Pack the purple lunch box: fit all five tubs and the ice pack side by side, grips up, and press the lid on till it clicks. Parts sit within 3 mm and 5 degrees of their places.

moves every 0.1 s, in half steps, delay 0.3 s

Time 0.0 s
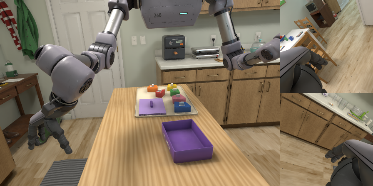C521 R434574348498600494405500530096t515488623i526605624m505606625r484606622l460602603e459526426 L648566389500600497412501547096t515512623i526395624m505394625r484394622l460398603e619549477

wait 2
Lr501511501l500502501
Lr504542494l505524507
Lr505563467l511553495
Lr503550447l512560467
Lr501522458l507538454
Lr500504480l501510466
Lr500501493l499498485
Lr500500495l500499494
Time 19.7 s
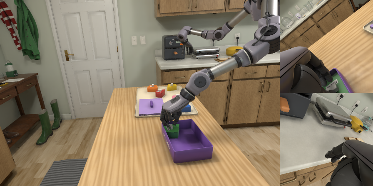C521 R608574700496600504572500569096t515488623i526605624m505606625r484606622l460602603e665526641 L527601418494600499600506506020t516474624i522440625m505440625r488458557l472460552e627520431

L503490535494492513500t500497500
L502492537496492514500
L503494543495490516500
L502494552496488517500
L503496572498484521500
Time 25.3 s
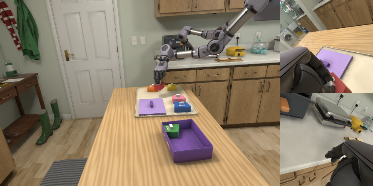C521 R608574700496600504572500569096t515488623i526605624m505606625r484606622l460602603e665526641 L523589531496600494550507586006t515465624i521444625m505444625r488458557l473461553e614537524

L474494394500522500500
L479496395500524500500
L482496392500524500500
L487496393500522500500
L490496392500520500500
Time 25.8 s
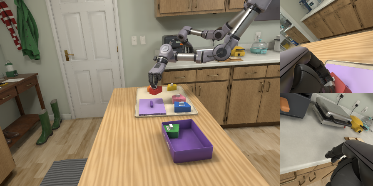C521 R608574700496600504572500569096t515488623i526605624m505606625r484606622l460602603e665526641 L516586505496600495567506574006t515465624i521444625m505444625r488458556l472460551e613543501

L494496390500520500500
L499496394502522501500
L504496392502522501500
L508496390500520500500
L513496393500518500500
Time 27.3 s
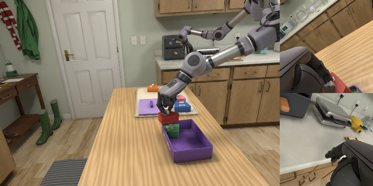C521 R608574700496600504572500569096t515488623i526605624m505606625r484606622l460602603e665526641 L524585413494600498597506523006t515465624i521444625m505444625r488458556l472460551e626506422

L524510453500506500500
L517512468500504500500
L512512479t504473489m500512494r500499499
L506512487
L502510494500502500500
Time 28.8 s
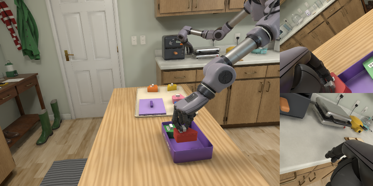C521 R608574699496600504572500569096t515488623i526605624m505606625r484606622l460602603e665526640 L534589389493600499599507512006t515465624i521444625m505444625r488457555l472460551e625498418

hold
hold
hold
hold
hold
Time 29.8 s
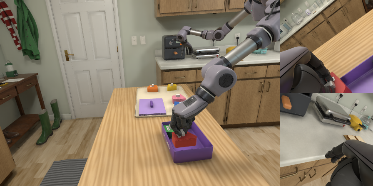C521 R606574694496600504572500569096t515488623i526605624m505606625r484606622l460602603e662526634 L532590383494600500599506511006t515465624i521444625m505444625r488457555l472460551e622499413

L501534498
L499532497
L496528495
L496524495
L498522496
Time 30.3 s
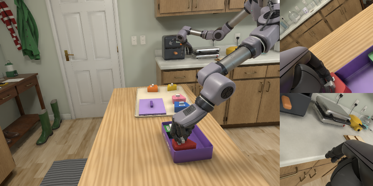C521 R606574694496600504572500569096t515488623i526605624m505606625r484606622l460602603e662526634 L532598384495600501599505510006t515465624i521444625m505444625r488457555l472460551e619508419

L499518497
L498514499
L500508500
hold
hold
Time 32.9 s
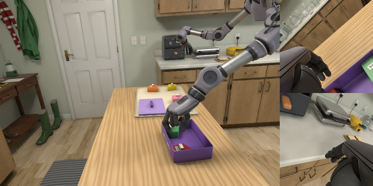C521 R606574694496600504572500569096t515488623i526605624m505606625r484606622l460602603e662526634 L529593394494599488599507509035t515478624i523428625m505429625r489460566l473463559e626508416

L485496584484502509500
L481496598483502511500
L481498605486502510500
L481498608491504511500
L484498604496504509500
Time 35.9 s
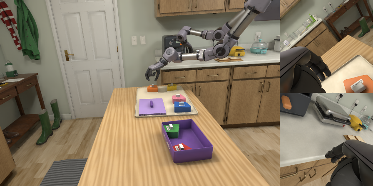C521 R606574694496600504572500569096t515488623i526605624m505606625r484606622l460602603e662526634 L515592557485599498599515500035t515478624i523428625m505429625r489460566l473463559e620541520

L501510506
hold
hold
hold
L498514499t500497500i500504500m500503500
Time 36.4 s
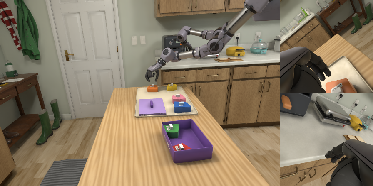C521 R605574694496600504572500569096t515488623i526605624m505606625r484606622l460602603e662526634 L516596566493600500600507500035t515478624i523428625m505429625r489460566l473463559e614534527

L498526499t500495500i499505500m500505500
L501530498i499506500
L500530500t500496500i499506500m500505500
L500526500t500496500i499506500m500505500
L500518500t500496500i499506500m500505500
L500510500t500496500i499506500m500505500
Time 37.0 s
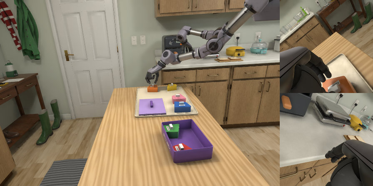C521 R605574694496600504572500569096t515488623i526605624m505606625r484606622l460602603e662526634 L516601566493600500600507500026t515474624i522433626m505433625r489460566l473463559e612533527

L500502500t500496500i499506500m500505500
Lt500496500i499506500m500505500
Lt500495500i499507499m500505500
Lt500501500i500502499m500505500
Lt500497500i500504499m500501500
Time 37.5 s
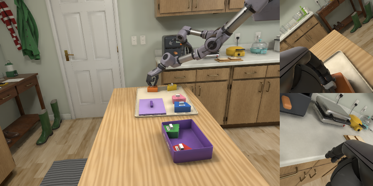C521 R605574694496600504572500569096t515488623i526605624m505606625r484606622l460602603e662526634 L516605566493600500600507500013t515469624i521442626m505440625r489460566l473463559e610532527

Lt501487496i499508497m500504497r500500499l500500499
Lt502478492i499512495m500508495r500500497l500500497
Lt503473489i499515494m500511494
Lr500500497l500500497
L500498500i499516494r500500497l500500498
L500484500l500500498
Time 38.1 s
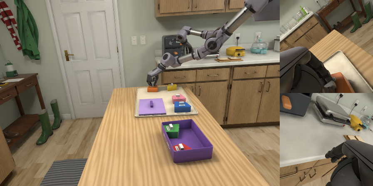C521 R605574694496600504572500569096t515488623i526605624m505606625r484606622l460602603e662526634 L516605566493600500600507500007t515466624i521445626m505444625r489460564l473463557e610532527

L500462500r500500497l500500498
L501434496
L501416484r500499497l500499498
L505432448
L510462416498496499500
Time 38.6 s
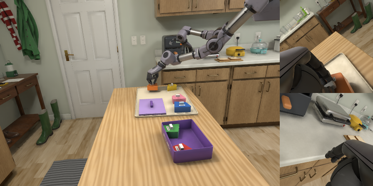C521 R606574694496600504572500569096t515488623i526605624m505606625r484606622l460602603e662526634 L516599565493600500600507500006t514466624i521445626m505444625r489460560l473463554e612533527

L516482396498494499500t504475490r500499498l500499499
L516488396500496500500
L517494394500496500500
L520496398500496500500r500499500l500499499
L521496399498494499500
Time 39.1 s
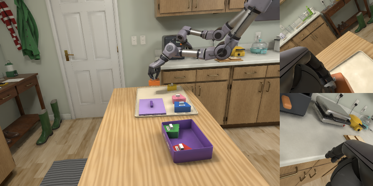C521 R606574694496600504572500569096t515488623i526605624m505606625r484606622l460602603e662526634 L519587549493600500600507502006t514466624i521445626m505444625r488458557l473461552e621542518

L522496397498494499500
L524496396500496500500
L524496396500496500500
L525496397498494499500
L527500401
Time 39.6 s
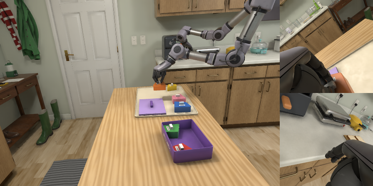C521 R605574694496600504572500569096t515488623i526605624m505606625r484606622l460602603e662526634 L525585518493600500599507507006t515466624i521445626m505444625r488457556l472460551e629550497

L526508410500496500500
L521514428500496500500
L514520454
L506520480
L502514494
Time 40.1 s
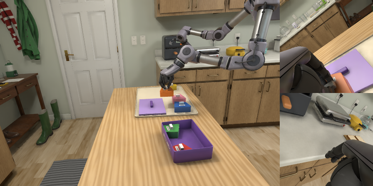C521 R606574693496600504572500569096t515488623i526605624m505606625r484606622l460602603e662526634 L532585493493600499599507511006t515466624i521445626m505444625r488457556l472460551e636550468

hold
hold
hold
hold
hold
hold
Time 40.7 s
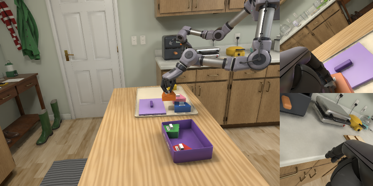C521 R606574694496600504572500569096t515488623i526605624m505606625r484606622l460602603e662526634 L534589487493600499599507512006t515466624i521445626m505444625r488457556l472460551e638548461

L501498503
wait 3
L500500500 B498502500
B493509500
B486519500
B479529500
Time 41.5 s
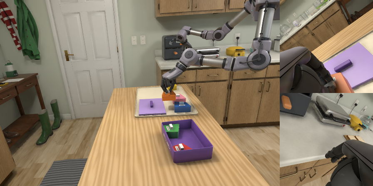C521 R606574694496600504572500569096t515488623i526605624m505606625r484606622l460602603e662526634 L534589487493600499599507512006t515466624i521445626m505444625r488457556l472460551e639549461

B473537500
B469543500
B466547500
B463551500
B462552500
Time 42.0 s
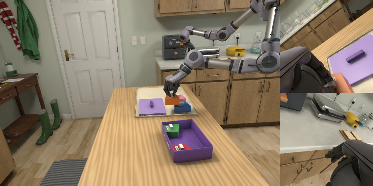C521 R608574676496600504572500569096t515488623i526605624m505606625r484606622l460602603e665526619 L537589470493600499599507512006t515466624i521445626m505444625r488457556l472460551e641549446

B464549500
B466547500
B470542500
B475534500
B481525500
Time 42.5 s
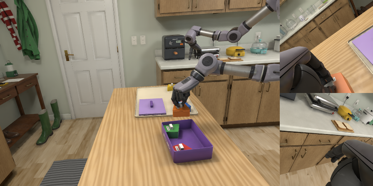C521 R613574645496600504572500569096t515488623i526605624m505606625r484606622l460602603e670526586 L542589439493600499599507512006t515466624i521445626m505444625r488457556l472460551e646549413

B488516500
B495507500
hold
hold
hold
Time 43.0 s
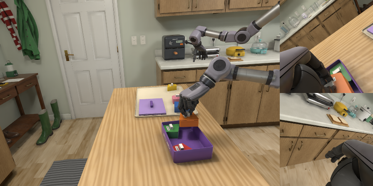C521 R616574623496600504572500569096t515488623i526605624m505606625r484606622l460602603e673526565 L545589417493600499599507511006t515466624i521445626m505444625r488457556l472460551e649548392

hold
L501506498501498503500
L501512498501496503500
L501520498
L498526499
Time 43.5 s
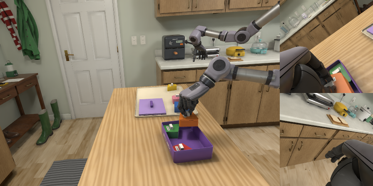C521 R616574624496600504572500569096t515488623i526605624m505606625r484606622l460602603e673526565 L545589418492600499599508512006t515466624i521445626m505444625r488457556l472460551e649549391

L500532500
L501534503t505475490i499517493m500510495
L501532506
L502528508
L502524508
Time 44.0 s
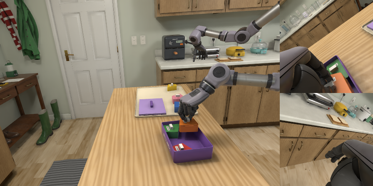C521 R616574624496600504572500569096t515488623i526605624m505606625r484606622l460602603e673526565 L545596417492600499599508513006t515466624i521445626m505444625r488457556l472460551e650549393

L501520506
L501518503
L500512500
L500506500
L500502500
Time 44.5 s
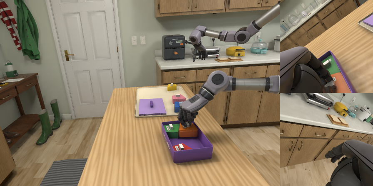C521 R616574624496600504572500569096t515488623i526605624m505606625r484606622l460602603e673526565 L545603419492600499599508513006t515466624i521445626m505445625r488457556l472460551e651551397

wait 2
Lt502487496i499509497m500505498
Lt500499500i500501500m500501500
L500498500t500501500i500499500m500499500
hold
Lt500500499i500499499m500499499
L500498500m500499500
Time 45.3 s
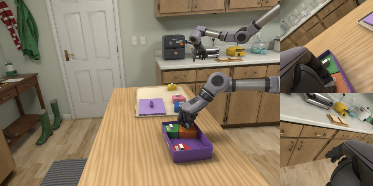C521 R616574624496600504572500569096t515488623i526605624m505606625r484606622l460602603e673526565 L545605419491600499599509513009t515468625i521444627m505444625r488457556l472460551e651551398

L500482500t500504500i500495500m500495500
L502464504501502503500t500508500i501489499m500492500r500502504l500501504
L503450524499514512500t500510500i501488499m500489500r500503506
L508446549498528521500t500508500i501489499m500490500r500503507l500501505
L512458573500540526500t500503500i501494500r500501506l500501504
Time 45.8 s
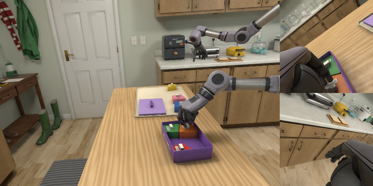C521 R616574624496600504572500569096t515488623i526605624m505606625r484606622l460602603e673526565 L545602419491600499599509513015t515471624i522441626m505440625r488457556l472460551e651551397

L514480584500546526500l500501504
L510492586499546523500t500499500
L510496583496546517500r500500501
L507498577496544509500
L506498574496540507500
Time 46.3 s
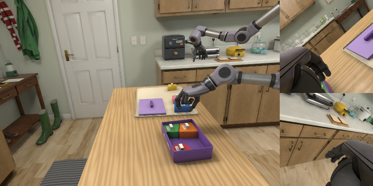C521 R616574624496600504572500569096t515488623i526605624m505606625r484606622l460602603e673526565 L547591436472596504594529481036t515479624i523428625m505429625r489460565l473462558e659552400

L506498574495540504500
L507498579493542503500
L507498584493546503500
L509498588492548504500
L509498592492552504500
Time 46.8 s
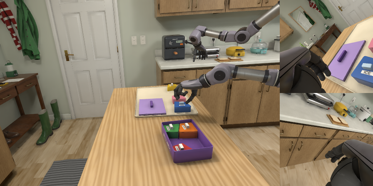C521 R616574624496600504572500569096t515488623i526605624m505606625r484606622l460602603e673526565 L549591458467594511576534445035t515478624i523428625m505428625r489460566l473462559e659553411

L509498602489556502500
L505498604487556498500
L506500603485554490500
L505502594483550479500
L501506585482546473500
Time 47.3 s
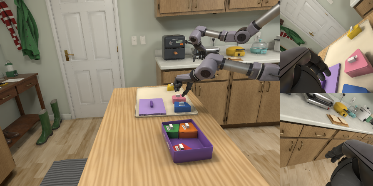C521 R616574624496600504572500569096t515488623i526605624m505606625r484606622l460602603e673526565 L551590483470594517540528413035t515478624i523428625m505428625r489460566l473462559e650553425

L501512568483538475500
L501518546487526480500
L502522526492516487500
L501520510497508493500
L502512501
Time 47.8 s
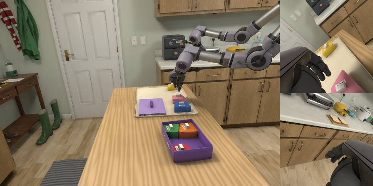C521 R616574624496600504572500569096t515488623i526605624m505606625r484606622l460602603e673526565 L552593506495599510504510401035t515478624i523428625m505428625r489460566l473462559e628542445

hold
hold
L500512500t500499500i500501500m500501500
L499526502t500495500i500504500m500504500
L500530500
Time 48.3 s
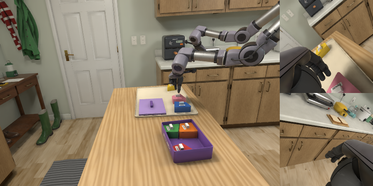C521 R616574624496600504572500569096t515488623i526605624m505606625r484606622l460602603e673526565 L553596508500600507499507400035t515478624i523428625m505428625r489460566l473462559e622537449

L500530500499498502500t500496500i500504500m500504500
L500526500t500496500i500504500m500504500
L502518501500500500500t500496500i500504500m500504500
L500510500t500496500i500504500m500505500
Lt500496500i500504500m500505500
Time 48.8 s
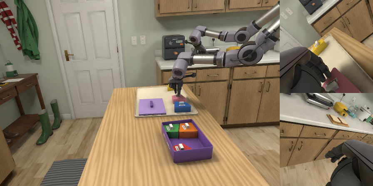C521 R616574624496600504572500569096t515488623i526605624m505606625r484606622l460602603e673526565 L553603508500600507500507400026t515473624i522433625m505433625r489460566l473462559e621536449

Lt500496500i500504500m500505500
Lt500496500i500504500m500505500
Lt500496500i500504500m500505500
Lt500496500i500504500m500502500
Lt500501500i500505500m500499500
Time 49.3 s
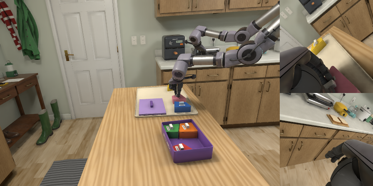C521 R616574624496600504572500569096t515488623i526605624m505606625r484606622l460602603e673526565 L553605508500600507499507400013t515467624i522439625m505440625r489460566l473462559e620536450

L500502500t500498499i500502500m500501499
Lt501489496i500504498m500506497r500500499
Lt502479493i499508497m500511496r500500497l500500497
Lt503473489i499512495m500513494
L500500500r500500497
Lt503475490r500500497l500500498
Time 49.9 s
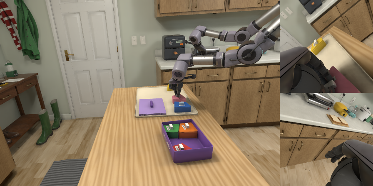C521 R616574624496600504572500569096t515488623i526605624m505606625r484606622l460602603e673526565 L553605508500600507499507400009t515466624i521443625m505442625r489460566l473462559e620536450

Ll500500498
Lr500500497l500500498
hold
Lr500499497l500499498
L500498500
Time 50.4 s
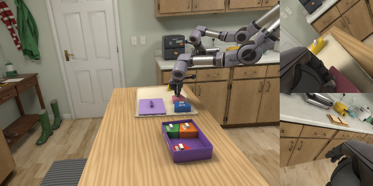C521 R616574624496600504572500569096t515488623i526605624m505606625r484606622l460602603e673526565 L553605508500600507499507400006t515464624i521443625m505443625r489460561l473462555e620536450

L500482500
L500460500r500499499l500499498
L497432493500496500500
L498418477498490499500
L497438443498478499500r500499499l500499500
L495464410498464499500
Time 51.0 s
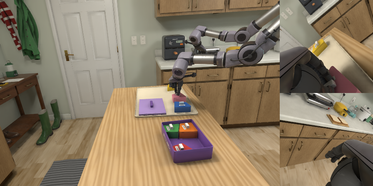C521 R616574624496600504572500569096t515488623i526605624m505606625r484606622l460602603e673526565 L553601508500600507499507400006t515464624i521443625m505443625r488459557l473461552e621537449

L497486392499458497500
L495494391498456499500
L494496390498454499500
L494496393498456499500
L494496393498456499500
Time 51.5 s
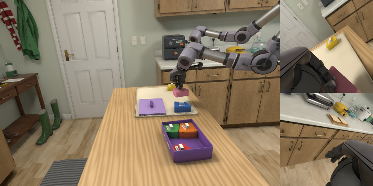C521 R616574624496600504572500569096t515488623i526605624m505606625r484606622l460602603e673526565 L552587490499600506524506403006t515464624i521443625m505443625r488457556l472460551e631546437

L495498396498458499500
L494500393497456501500
L495498391499456502500
L496498394500458500500
L494498393500456500500
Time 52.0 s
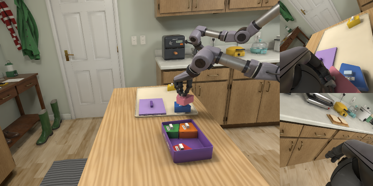C521 R616574624496600504572500569096t515488623i526605624m505606625r484606622l460602603e673526565 L551586460498600504562505422006t515464624i521443625m505443625r488457556l472460551e641551412

L494498390499456502500
L495498391499456502500
L494498393499456502500
L493500395499456502500
L495502396499456502500
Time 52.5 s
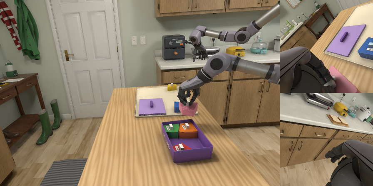C521 R616574624496600504572500569096t515488623i526605624m505606625r484606622l460602603e673526565 L550585433496600503587505451006t515464624i521443625m505443625r488457556l472460551e647546385

L495504396501456503500
L496510404501460503500
L497516421499468502500t504476490m500513493
L497520450500478500500
L499520476500488500500
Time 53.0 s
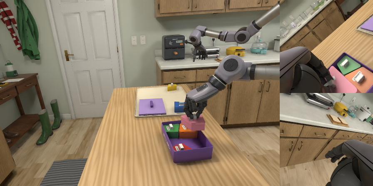C521 R616574624496600504572500569096t515488623i526605624m505606625r484606622l460602603e673526565 L548585401494600500600506495006t515464624i521443625m505443625r488457556l472460551e649532362

L500512493
hold
hold
hold
L502502501500506500500
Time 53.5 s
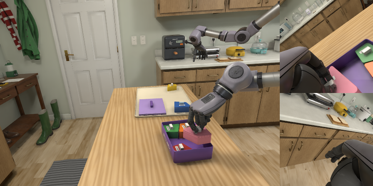C521 R616574624496600504572500569096t515488623i526605624m505606625r484606622l460602603e673526565 L548590388493600499599507512006t515464624i521443625m505443625r488457556l472460551e650529359

L502506501499510502500
L500516500
L500526500500502500500
L500532500
L500534500
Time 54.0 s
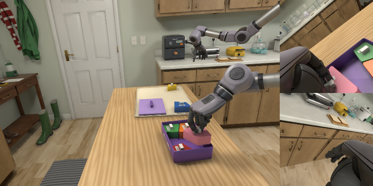C521 R616574624496600504572500569096t515488623i526605624m505606625r484606622l460602603e673526565 L548591388493600499599508508006t515464624i521443625m505443625r488457556l472460551e650529358

L502532497
L504530493
L504526493
L503520495
L502516497
